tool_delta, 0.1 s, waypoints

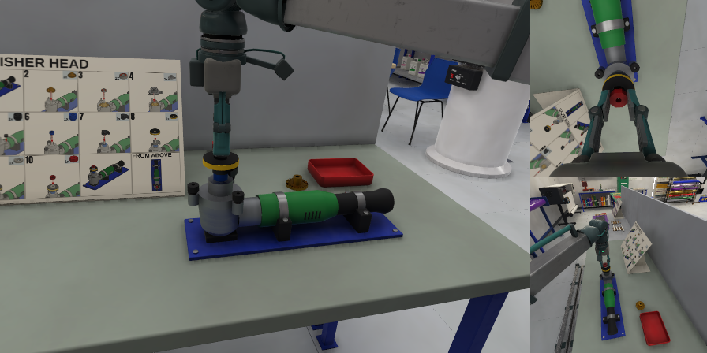R -57 215 561, 0 100 0, 12 0 -99, 27. Base. Camera 403, 3 44 90, 100 -7 0

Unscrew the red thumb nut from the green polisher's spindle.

R500500500500500475497 B499500500
